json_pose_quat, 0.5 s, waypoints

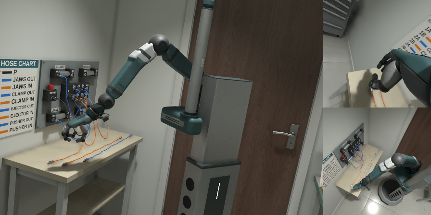R 170 621 139, 0 9 -100, 22 97 9, 11, tips 18 28 106, 17 66 108, 6 44 74. Base. Camera -1161 1144 602, 79 -58 -18, -56 -81 15
{"arm": {"position": [0.170, 0.621, 0.139], "rotation": [0.004, -0.111, -0.993, -0.047], "gripper": 0.011, "thumb": [0.018, 0.028, 0.106], "index": [0.017, 0.066, 0.108], "middle": [0.006, 0.044, 0.074]}, "base": [0.000, 0.000, 0.000]}

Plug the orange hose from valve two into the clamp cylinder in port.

{"arm": {"position": [0.257, 0.615, 0.092], "rotation": [0.143, -0.347, -0.918, -0.125], "index": [0.018, 0.066, 0.107], "middle": [0.006, 0.043, 0.073]}}
